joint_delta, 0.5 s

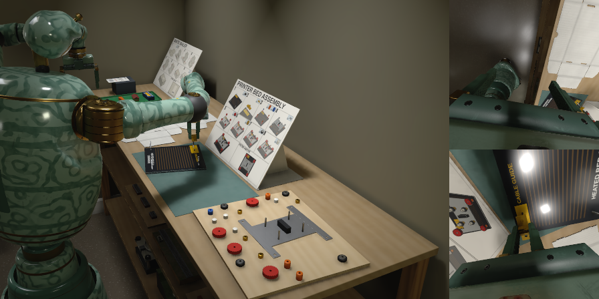R joints 94 17 -84 59 -133 109 -36, 630 -134 65, 0 0 -100, -67 74 0, 19. L joints 143 55 -118 108 149 -109 135, 463 286 239, 0 0 -100, 78 -62 0, 110. Torso joints 258. Base. Camera -659 -1074 720, 78 48 -41, 53 -85 1

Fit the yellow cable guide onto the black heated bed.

R490497500493499488502481 B500500500
